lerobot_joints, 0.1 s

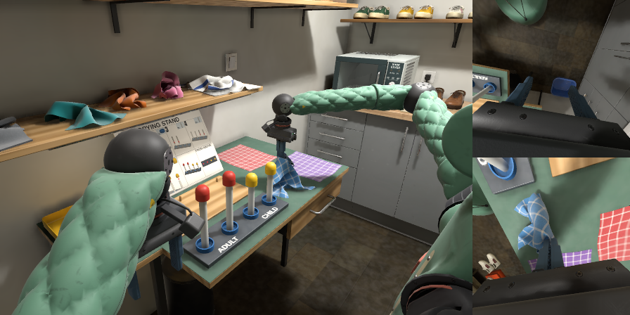R joints 121 57 -117 105 -75 85 -46, 747 -362 135, 0 0 -100, 100 0 0, 2. L joints 118 83 -84 133 -64 111 -125, 461 418 263, 0 0 -100, 0 100 0, 71. Torso joints 476. Base. Camera 115 603 645, 61 -67 -42, -74 -67 0
{"right_j1.pos": 121.1, "right_j2.pos": 57.3, "right_j3.pos": -117.1, "right_j4.pos": 105.3, "right_j5.pos": -74.6, "right_j6.pos": 85.4, "right_j7.pos": -46.5, "right_grip.pos": 2, "left_j1.pos": 117.5, "left_j2.pos": 82.7, "left_j3.pos": -84.0, "left_j4.pos": 132.5, "left_j5.pos": -64.2, "left_j6.pos": 111.1, "left_j7.pos": -125.3, "left_grip.pos": 64, "t1.pos": 476.1, "forward.pos": 0.0, "left.pos": 0.0, "turn_left.pos": 0.0}

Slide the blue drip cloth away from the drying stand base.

{"right_j1.pos": 119.6, "right_j2.pos": 56.8, "right_j3.pos": -117.2, "right_j4.pos": 104.5, "right_j5.pos": -75.6, "right_j6.pos": 84.1, "right_j7.pos": -46.8, "right_grip.pos": 0, "left_j1.pos": 117.5, "left_j2.pos": 82.7, "left_j3.pos": -84.0, "left_j4.pos": 132.6, "left_j5.pos": -64.2, "left_j6.pos": 111.1, "left_j7.pos": -125.3, "left_grip.pos": 64, "t1.pos": 476.2, "forward.pos": 0.0, "left.pos": 0.0, "turn_left.pos": 0.0}
